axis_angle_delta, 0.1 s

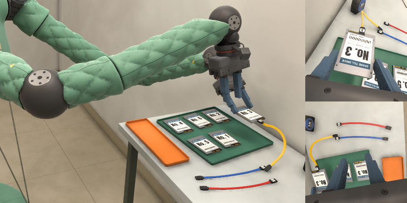R 1021 -87 247, 28 -6 -96, -64 -75 -14, 34. L 1061 154 111, 63 -46 -62, -60 -80 -1, 69. Camera 1023 -1119 671, -20 88 -42, 96 26 10

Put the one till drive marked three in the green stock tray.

right position: 0.0 0.1 0.0; rotation: -0.37 0.88 0.30 0.1
left position: -0.1 1.6 -4.0; rotation: -0.38 0.85 0.36 0.9; gripper: 5.9
